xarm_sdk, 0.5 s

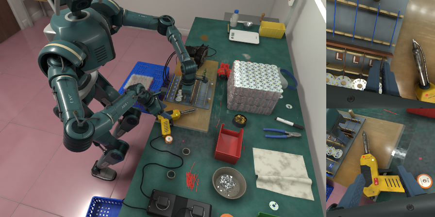R 438 -138 101, 55 31 -78, 48 -87 -1, 62. L 526 37 28, 7 -1 -100, -7 -100 0, 6. Base. Camera 550 -822 868, -12 67 -73, 98 19 1
right.set_servo_cartesian([438.5, -138.0, 101.2, -179.6, -39.1, 28.7])
right.set_gripper_position(483)
left.set_servo_cartesian([525.9, 36.8, 28.3, 179.8, -4.3, -4.3])
left.set_gripper_position(49)
base.move(0.0, 0.0, 0.0)

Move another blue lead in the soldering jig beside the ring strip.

right.set_servo_cartesian([438.4, -138.1, 101.3, -179.6, -39.2, 28.7])
left.set_servo_cartesian([533.7, 46.7, 44.2, 180.2, -4.0, -4.3])
left.set_gripper_position(63)
base.move(-0.1, 0.0, 0.0)
